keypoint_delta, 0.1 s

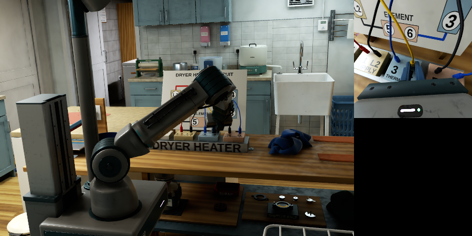R 151 474 1602, -8 69 72, 99 -1 11, 11. Base. Camera 556, -1 25 97, 100 5 0

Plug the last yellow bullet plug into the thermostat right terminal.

R501499501505502498494502496 B500500500
